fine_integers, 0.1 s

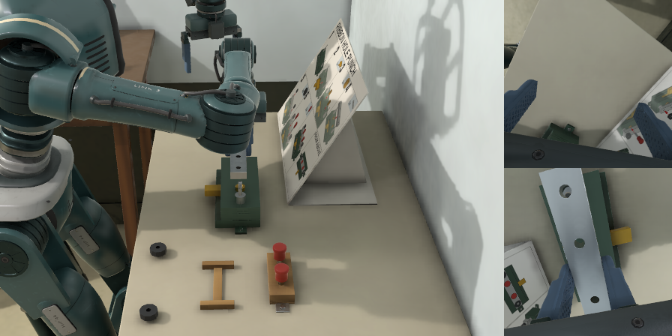R 378 36 930, -1 0 -100, -100 2 1, 32. L 324 339 991, -1 0 -100, 94 34 -1, 110. Base. Camera 356 -1261 1673, 3 85 -52, 100 -4 0
37751,3587,92963,21984,-22339,-20,3161,32369,33868,99141,-18067,-25628,108,10957,0,0,0

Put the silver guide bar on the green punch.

37998,3890,92263,22049,-22370,-33,2557,32348,33839,99155,-18067,-25633,111,10957,-8,-5,1
